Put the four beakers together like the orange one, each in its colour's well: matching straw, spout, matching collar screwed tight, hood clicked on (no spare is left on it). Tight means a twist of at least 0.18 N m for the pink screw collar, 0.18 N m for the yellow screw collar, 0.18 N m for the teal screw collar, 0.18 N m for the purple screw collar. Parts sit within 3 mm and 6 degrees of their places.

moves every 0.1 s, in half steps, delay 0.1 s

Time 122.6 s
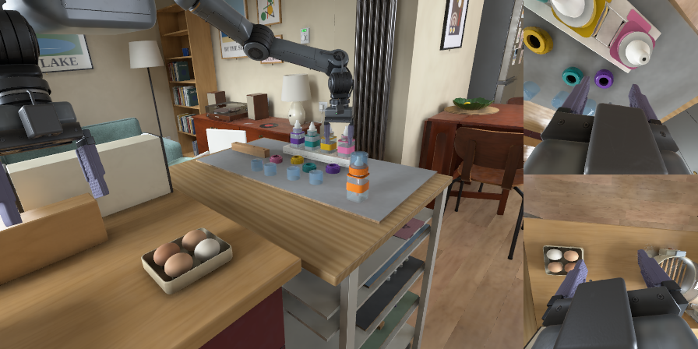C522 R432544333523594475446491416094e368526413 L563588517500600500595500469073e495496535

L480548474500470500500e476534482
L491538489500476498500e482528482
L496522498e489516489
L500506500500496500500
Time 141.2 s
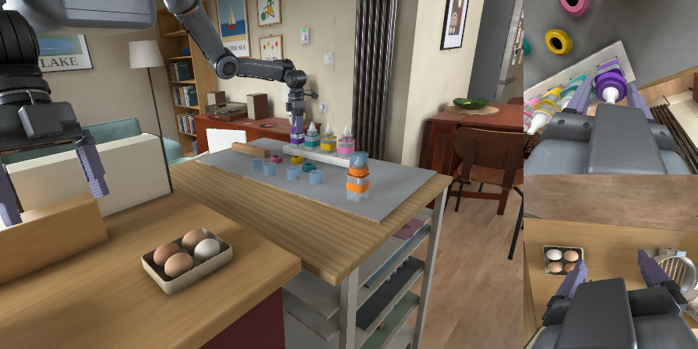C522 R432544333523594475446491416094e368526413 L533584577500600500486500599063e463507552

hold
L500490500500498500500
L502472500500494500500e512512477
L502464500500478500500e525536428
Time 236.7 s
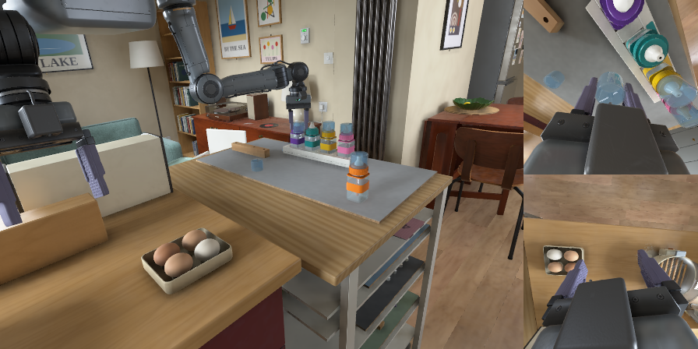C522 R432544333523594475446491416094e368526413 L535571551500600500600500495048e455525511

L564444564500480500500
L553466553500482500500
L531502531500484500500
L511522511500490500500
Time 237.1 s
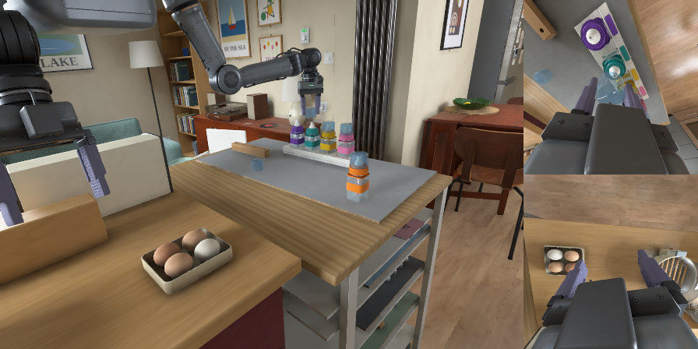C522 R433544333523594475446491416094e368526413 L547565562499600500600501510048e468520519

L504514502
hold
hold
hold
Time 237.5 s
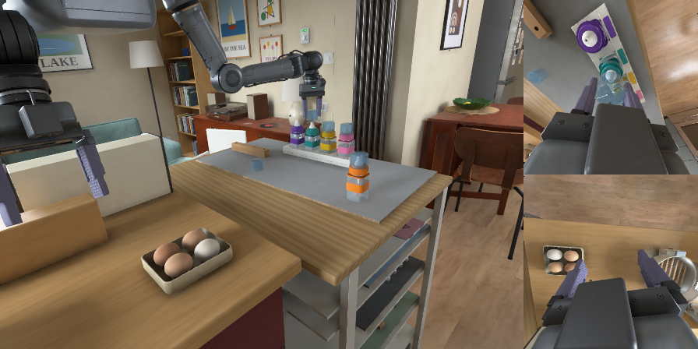C522 R432544333523594475446491416094e368526413 L547566562500600500599500511048e468520520

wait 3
L496518496511498489500
L493534491522498480500
L487538491522500478500
L494528497520502478500
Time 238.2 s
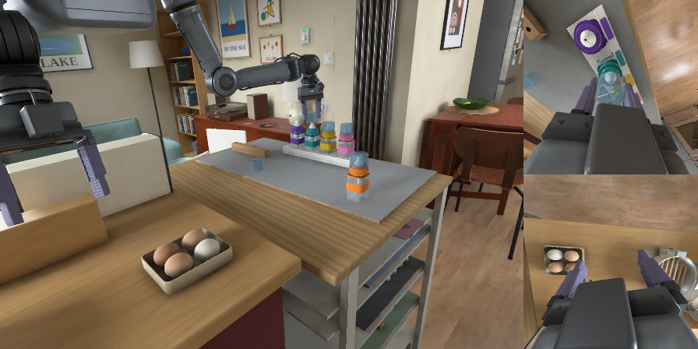C522 R432544333523594475446491416094e368526413 L546571561509599510599490511048e456523519

L502518500513500485500
L502512502
L507506507
L509502509498500502500
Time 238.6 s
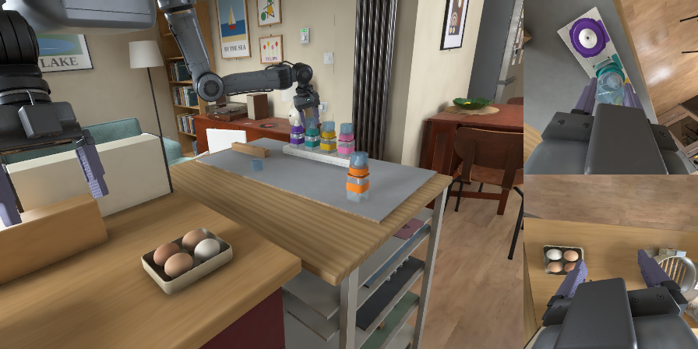C522 R432544333523594475446491416094e368526413 L546575561518597518598481510048e451524521

L507502507493500507500
L506504505489502511500
L504504504485500515500
L502504502484500517500
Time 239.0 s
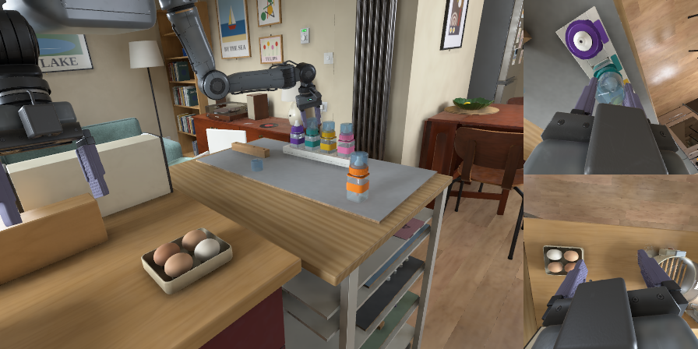C522 R432544333523594475446491416094e368526413 L547576562512599511599487510048e460522520

L500504500485500515500
L498504500487500513500
L498504500491500509500
L500500500498500504500
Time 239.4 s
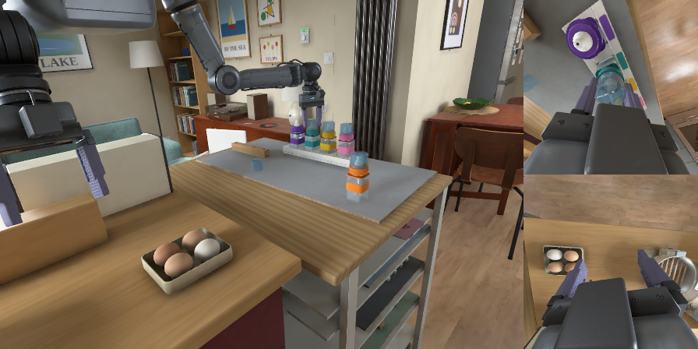C522 R432544333523594475446491416094e368526413 L547576562501600500599499511048e467520521

L500500500
hold
hold
hold
hold
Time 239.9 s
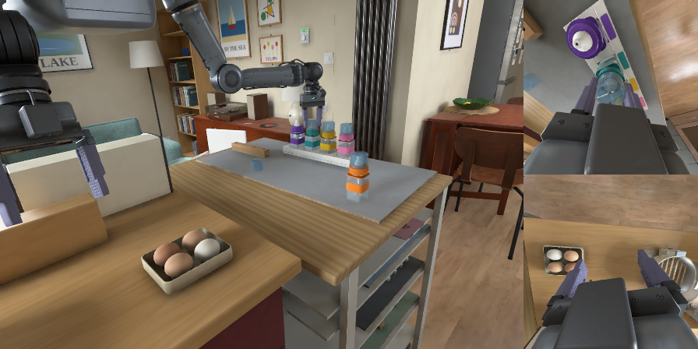C522 R432544333523594475446491416094e368526413 L547576563500600500599500511048e467520521

L498502502
hold
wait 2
L496510498
L494520497
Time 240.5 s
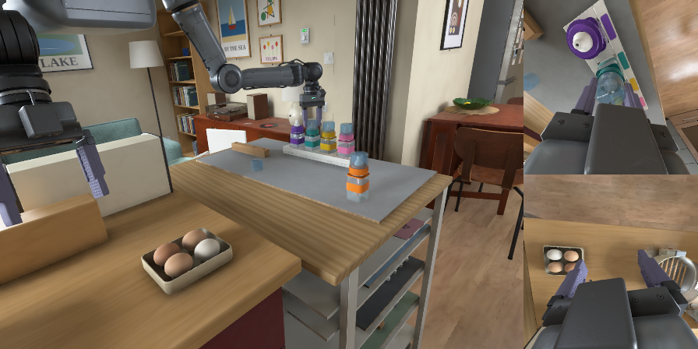C522 R432544333523594475446491416094e368526413 L547576563500600500599500511048e467520521

L490528495
L488534495
L488536495
L488534495
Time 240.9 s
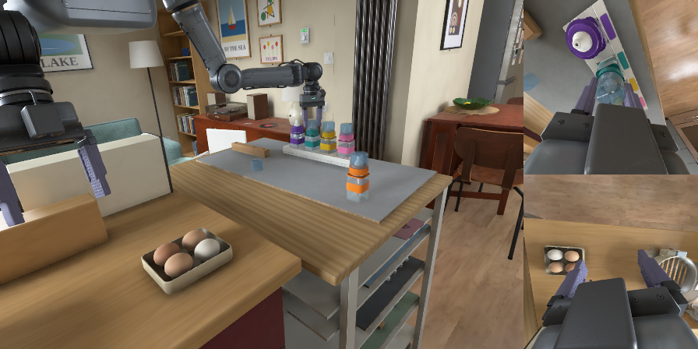C522 R433545333523594475446491416094e368526413 L547577562501600500599500511048e467520520

L490522497
L494510499
L496498500
L498488500
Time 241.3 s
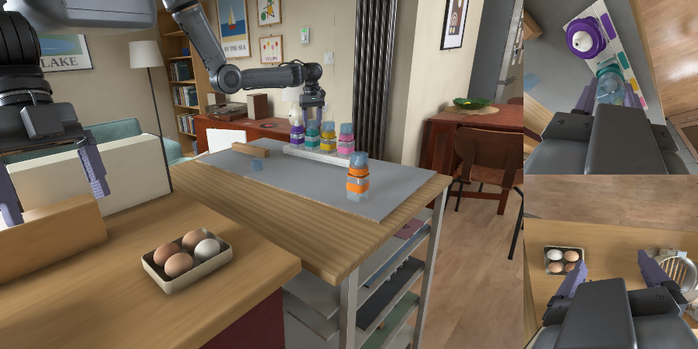C522 R432545333523594475446491416094e368526413 L547577562500600500599500511048e467520520

L500486502
hold
hold
hold
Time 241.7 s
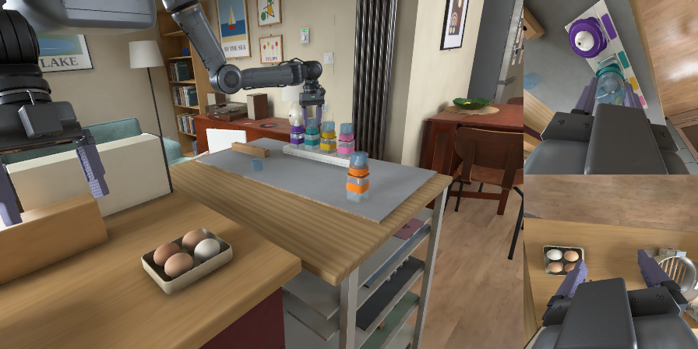C522 R432544333523594475446491416094e368526413 L547575562500600500599500511048e467520520

hold
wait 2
L500508500
L500514500500500500514
L500510500
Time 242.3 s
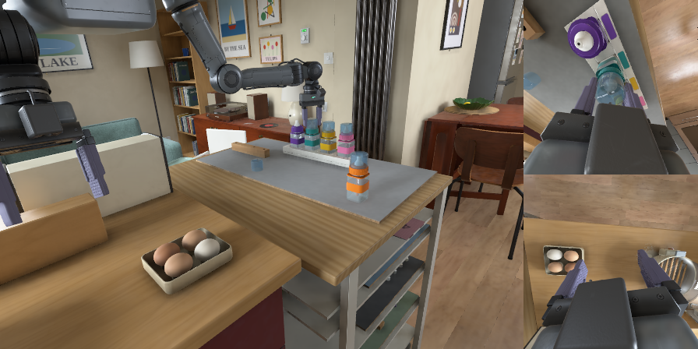C522 R432544333523594475446491416094e368526413 L547576562500600500599500511048e467520521

L500504500
hold
hold
hold
L500498500
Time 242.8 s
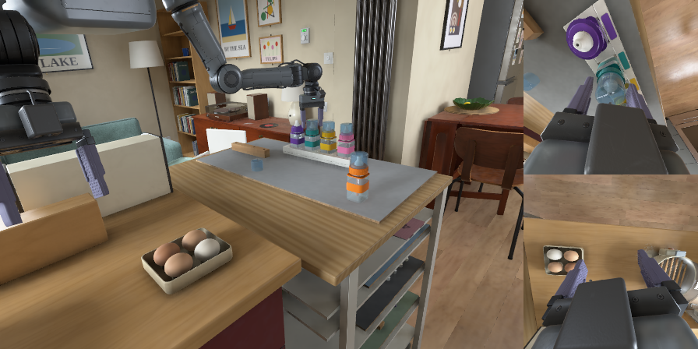C522 R432544333523594475446491416094e368526413 L547577562500600500599500511062e467520521

L500482500
L498460500
L494432497
L491416493
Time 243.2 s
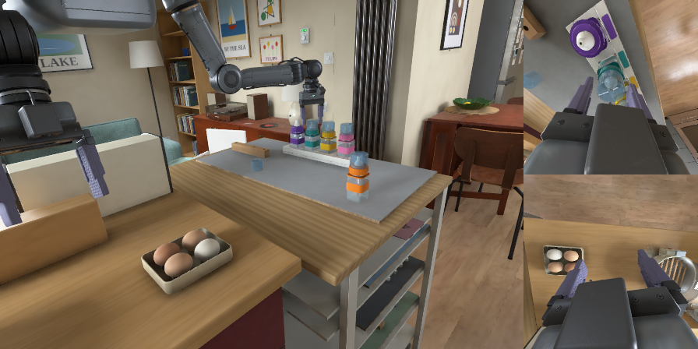C522 R432544333523594475446491416094e368526413 L547571562500600500599500511062e467520520

L492444495e511498487
L496482498e517496488
L498500500500500502500e517496492
Le519494494
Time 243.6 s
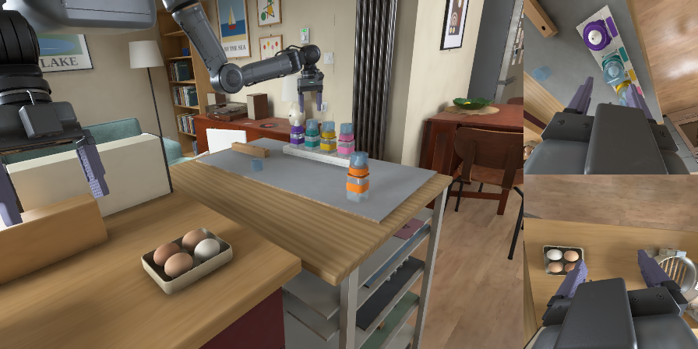C522 R432544333523594475446491416094e368526413 L545561562500600500599500511062e469520517

Le519492494
Le520490496
Le520490496
Le522490496
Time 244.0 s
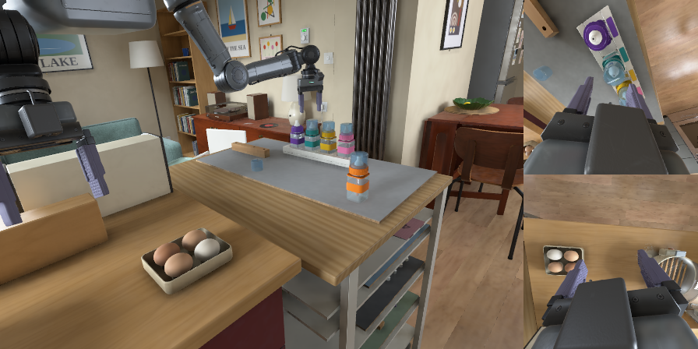C522 R432544333523594475446491416094e368526413 L545561562500600500599500511062e474518516

Le524488498
Le526486498
L494502495500500500507e523488492
L462510478e498506458
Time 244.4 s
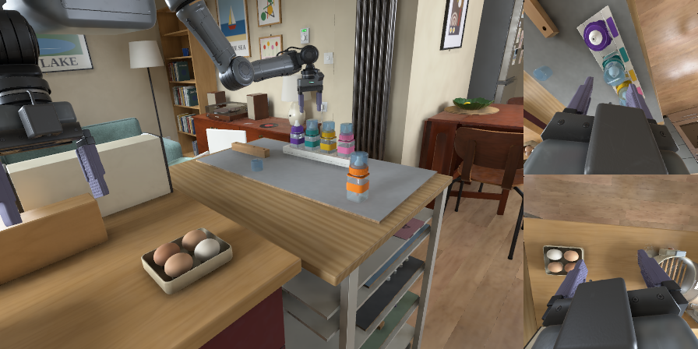C522 R432544333523594475446491416094e368526413 L545561562500600500599500511062e479515515

L429518459e469522425
L412536450e449528423
L414546452e438528436
L416550456e429526445
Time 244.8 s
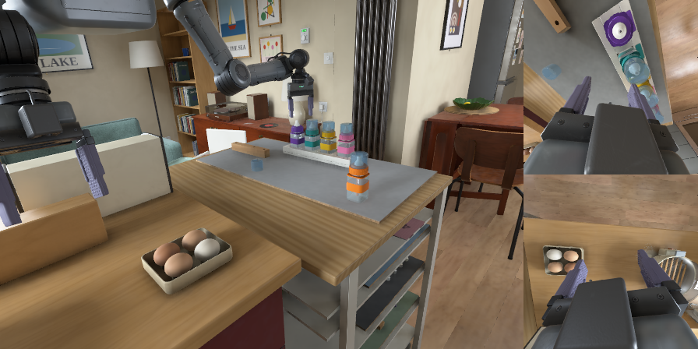C522 R432544333523594475446491417094e368526413 L530566553501600500599499511069e469521499

L416550454e426520453
L416550454e419516458
L416550454e413516468
L416550454e405512481
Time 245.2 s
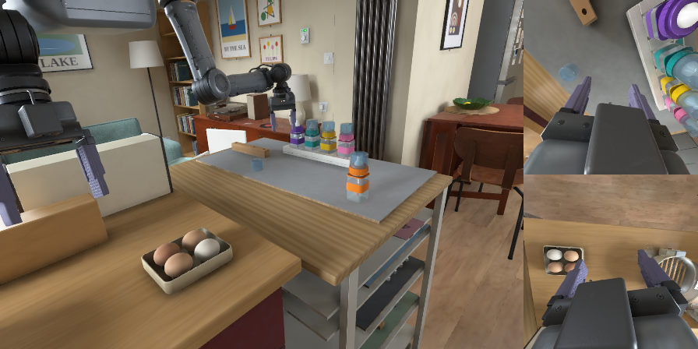C522 R432544333523594475446491416094e368526413 L512578543500600500599500511069e450525490

L418550454e394508500
L425546461e387506524
L433540466500500500500e383500553
L448538471e386492582
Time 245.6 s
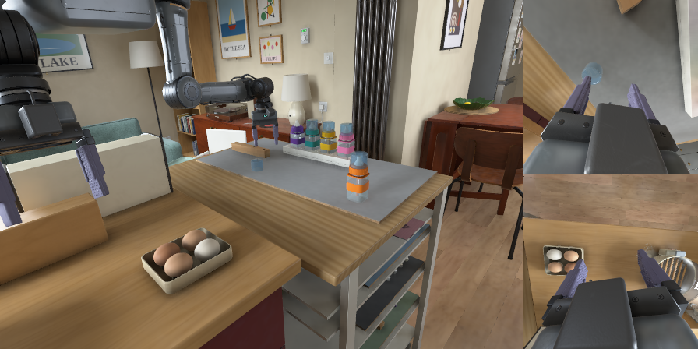C522 R432544333523594475446491416094e368526413 L494588533500600501599500511069e425526496

L468538481e407484590
L483530490e446486565
Le479492530
L502504500
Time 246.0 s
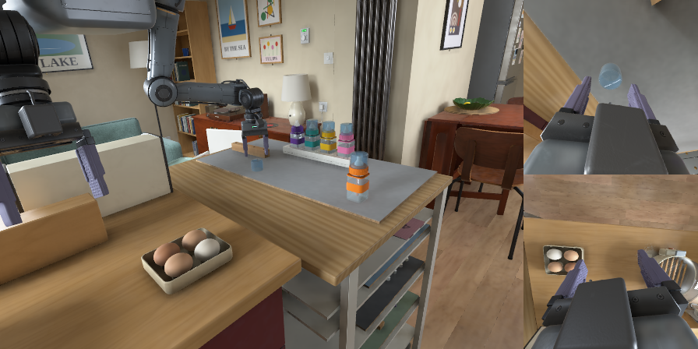C522 R432544333523594475446491416094e368526413 L487595530500600501599500511069e411523510

hold
hold
hold
hold
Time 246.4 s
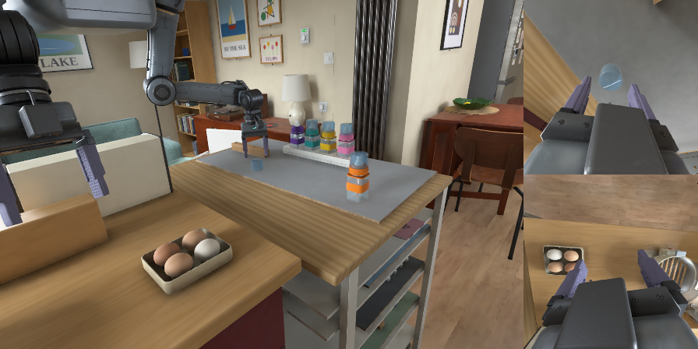C522 R432544333523594475446491416094e368526413 L487595530500600500599500511069e411523510

hold
L502514500
L502530500
L500542504
L500548502
